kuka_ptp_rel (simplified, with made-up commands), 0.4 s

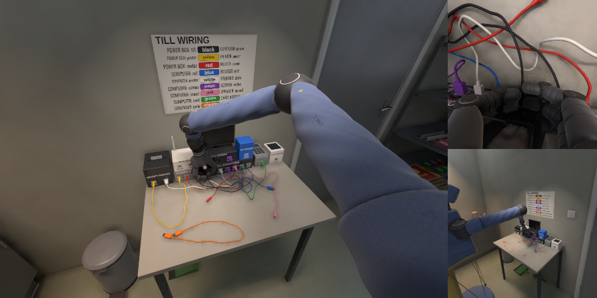R joints 101 20 -121 81 -70 2 61, 912 -160 833, 14 -17 -97, 0 98 -17, 2, tips 0 -14 159, 15 9 160, -15 12 161. Torso joints 664. Base. Head -17 32. Camera 140 -30 1502, 81 -25 -54, -29 -96 0

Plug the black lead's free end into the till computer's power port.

PTP_REL {A1 0.69, A2 0.56, A3 -0.48, A4 2.16, A5 0.27, A6 -0.26, A7 1.37}
GRIP(10.1)
SET_thumb({thumb_x 0.0, thumb_y -20.0, thumb_z 9.3})
SET_index({index_x 0.0, index_y 18.6, index_z 5.8})
SET_middle({middle_x 0.0, middle_y 18.7, middle_z 5.5})
